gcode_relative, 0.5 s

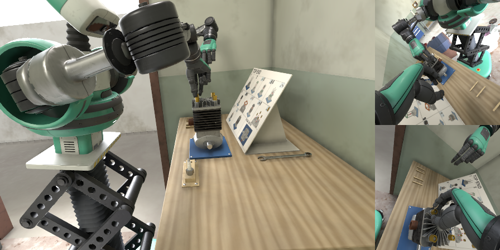R 389 127 214, 0 0 -100, 35 94 0, 20, tips 15 29 124, 24 65 126, 6 64 125, -10 40 66, -21 39 60. L 442 345 282, 0 -1 -100, 34 94 0, 20, tips 15 -30 124, 24 -65 126, 7 -64 125, -10 -40 66, -21 -39 59. Base. Camera 374 -680 347, -4 95 -30, 100 1 -9

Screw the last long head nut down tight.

T1 G91 G1 X1.2 Y-0.6 Z-1.0 A-0.2 B-0.1 C37.0 S6.6
T1 M100 (thumb) 0.8 6.7 0.0
T1 M100 (index) 0.1 -8.9 -0.8
T1 M100 (middle) 0.0 -7.3 0.0
